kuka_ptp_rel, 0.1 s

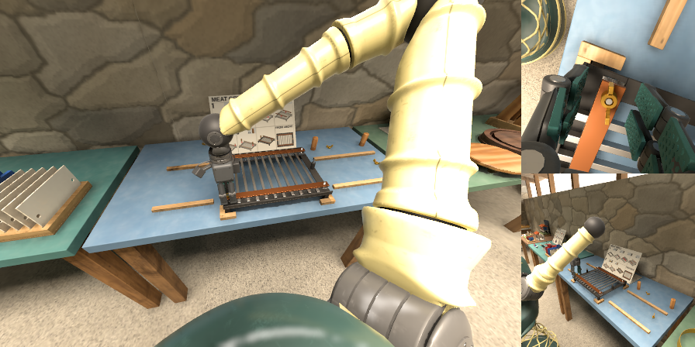R joints 147 38 38 132 -61 -59 172, 530 -158 85, 0 0 -100, 96 -29 0, 50. Torso joints 465. Base. Head -31 41. Camera 123 -45 522, 65 -39 -65, -52 -86 0

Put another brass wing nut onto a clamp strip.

PTP_REL {A1 0.53, A2 0.09, A3 0.20, A4 -0.20, A5 0.71, A6 -0.51, A7 -0.43}
